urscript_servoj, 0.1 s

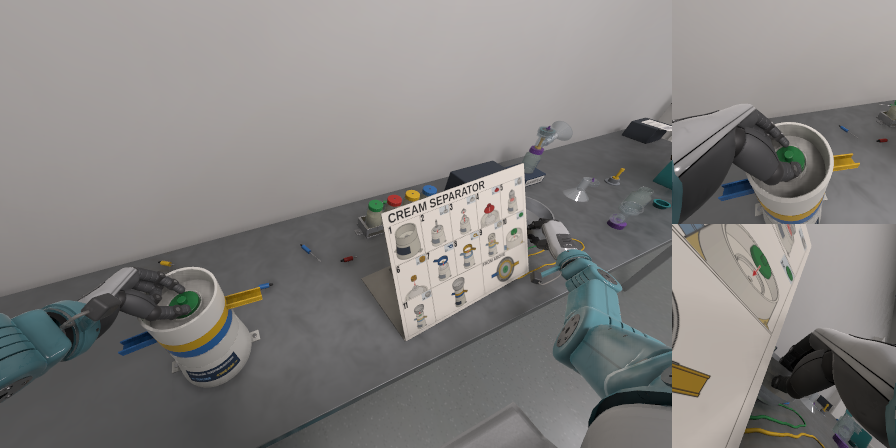R joints 21 35 61 34 105 -39 -111, 424 -764 57, 64 -37 -68, 59 -33 74, 1, tips 15 40 124, 21 57 125, 5 55 125. L joints 50 53 -57 132 33 -63 96, 458 115 209, 11 -59 -80, -98 -18 0, 17, tips 15 -25 124, 16 -69 125, 7 -44 67. Torso joints 344. Base. Head -23 43. Camera 133 -32 605, 68 -28 -68, -38 -92 0
servoj([0.3731, 0.6137, 1.0631, 0.6015, 1.8369, -0.6745, -1.9443]) # right
rq_move(253) # right
set_thumb([0.015, 0.040, 0.124]) # right
set_index([0.021, 0.057, 0.125]) # right
set_middle([0.005, 0.055, 0.125]) # right
servoj([0.8698, 0.9319, -0.9992, 2.2962, 0.5780, -1.1062, 1.6722]) # left
rq_move(211) # left
set_thumb([0.015, -0.025, 0.124]) # left
set_index([0.016, -0.069, 0.125]) # left
set_middle([0.007, -0.044, 0.067]) # left
set_torso([0.344])
set_base([0.000, 0.000, 0.0000])
set_head([-0.3938, 0.7467])

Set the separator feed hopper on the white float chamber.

servoj([0.3714, 0.6106, 1.0665, 0.6065, 1.8401, -0.6770, -1.9476]) # right
rq_move(255) # right
set_thumb([0.017, 0.055, 0.118]) # right
set_index([0.020, 0.049, 0.122]) # right
set_middle([0.005, 0.049, 0.122]) # right
servoj([0.8693, 0.9327, -0.9988, 2.2964, 0.5783, -1.1054, 1.6722]) # left
rq_move(187) # left
set_thumb([0.015, -0.019, 0.124]) # left
set_index([0.015, -0.075, 0.125]) # left
set_middle([0.007, -0.044, 0.073]) # left
set_base([0.000, 0.000, -0.0001])
set_head([-0.3919, 0.7468])
